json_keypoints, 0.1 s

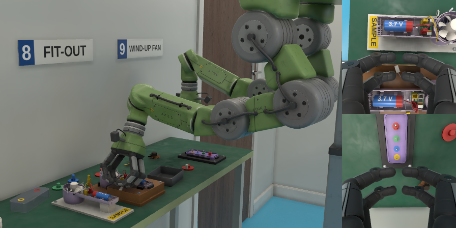R 501 -233 902, 0 0 -100, 0 100 0, 9, tips 18 -12 130, 18 13 130, -18 12 130, -18 -12 131. L 449 256 843, 0 45 -89, 100 0 0, 9, tips 18 12 131, 18 -12 131, -18 -13 131, -18 12 131. Base. Camera -231 1123 1255, 50 -84 -19, -86 -51 2
{"right": {"points": [500.6, -232.6, 1021.9, 500.6, -247.5, 902.0, 500.5, -218.7, 901.8], "thumb": [18.4, -12.2, 130.4], "index": [18.4, 12.6, 130.3], "middle": [-18.4, 12.1, 130.3], "ring": [-18.4, -12.3, 130.8]}, "left": {"points": [448.3, 202.3, 949.9, 463.0, 256.4, 842.9, 434.3, 256.5, 842.8], "thumb": [18.4, 12.4, 130.7], "index": [18.4, -12.3, 130.5], "middle": [-18.4, -12.6, 131.0], "ring": [-18.4, 12.0, 130.5]}, "base": [0.0, 0.0, 0.000]}

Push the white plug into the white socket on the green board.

{"right": {"points": [500.7, -233.0, 1021.7, 500.7, -247.9, 901.7, 500.6, -218.8, 901.6], "thumb": [18.4, -12.2, 130.7], "index": [18.4, 12.7, 130.2], "middle": [-18.4, 12.3, 130.5], "ring": [-18.4, -12.2, 130.1]}, "left": {"points": [445.4, 177.9, 939.4, 463.1, 254.4, 847.5, 434.0, 255.5, 847.5], "thumb": [18.4, 12.4, 131.0], "index": [18.4, -12.6, 130.7], "middle": [-18.4, -12.7, 130.9], "ring": [-18.4, 12.2, 130.6]}, "base": [0.2, 0.1, 0.000]}
